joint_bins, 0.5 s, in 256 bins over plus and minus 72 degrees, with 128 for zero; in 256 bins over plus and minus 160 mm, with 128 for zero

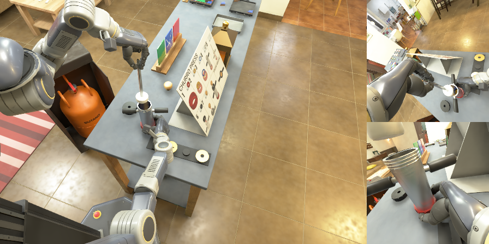R joints -39 40 -38 27 106 -25 -30, 351 340 19, -48 61 -63, 76 64 4, 59, tips 16 12 124, 24 87 128, 6 86 126, -10 43 56, -22 42 51. L joints -92 -67 130 129 68 -106 32, 355 359 365, 0 0 -100, -98 -21 0, 2, tips 16 -35 124, 25 -51 126, 6 -53 125, -10 -42 56, -22 -42 51. Torso joints 713. Base. Camera 309 -202 874, 19 50 -84, 95 -31 3

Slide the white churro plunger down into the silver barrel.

128 128 128 128 128 128 128 118 128 128 128 128 128 128 128 128 128 128 128 128 128 128 128 128 129 127 130 128 128 128 0 128 128 128 128 128 128 128 128 128 128 128 128 128 128 128 128 128 128 128
